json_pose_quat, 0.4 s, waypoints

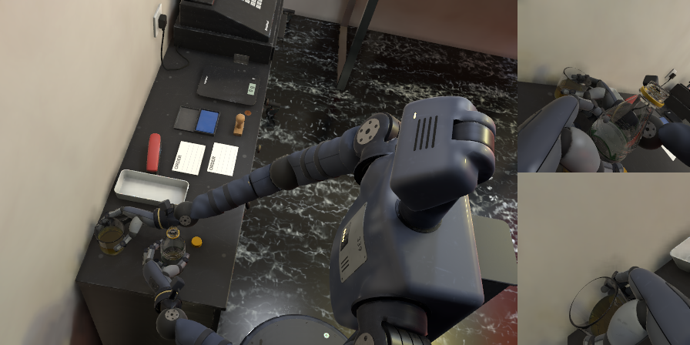R 684 -139 59, 57 74 -35, 79 -61 0, 69, tips 16 6 125, 21 89 126, 4 89 125, -12 89 122, -27 84 110. L 501 -109 103, -24 -91 -35, -97 25 0, 61, tips 15 -6 125, 24 -80 126, 6 -84 126, -10 -40 66, -21 -39 60. Camera 348 472 1281, -3 -60 -80, -98 -14 14
{"right": {"position": [0.684, -0.139, 0.059], "rotation": [0.253, -0.736, -0.361, -0.513], "gripper": 0.069, "thumb": [0.016, 0.006, 0.125], "index": [0.021, 0.089, 0.126], "middle": [0.004, 0.089, 0.125], "ring": [-0.012, 0.089, 0.122], "little": [-0.027, 0.084, 0.110]}, "left": {"position": [0.501, -0.109, 0.103], "rotation": [0.452, 0.501, -0.650, 0.349], "gripper": 0.061, "thumb": [0.015, -0.006, 0.125], "index": [0.024, -0.080, 0.126], "middle": [0.006, -0.084, 0.126], "ring": [-0.010, -0.040, 0.066], "little": [-0.021, -0.039, 0.060]}}

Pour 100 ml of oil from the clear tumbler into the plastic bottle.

{"right": {"rotation": [0.253, -0.737, -0.361, -0.513], "gripper": 0.053, "thumb": [0.016, 0.028, 0.123], "index": [0.021, 0.077, 0.125], "middle": [0.004, 0.082, 0.124], "ring": [-0.012, 0.085, 0.122], "little": [-0.028, 0.089, 0.110]}, "left": {"position": [0.501, -0.110, 0.103], "gripper": 0.040, "thumb": [0.016, -0.030, 0.123], "index": [0.023, -0.070, 0.124], "middle": [0.006, -0.072, 0.123], "ring": [-0.010, -0.040, 0.063], "little": [-0.021, -0.039, 0.057]}}
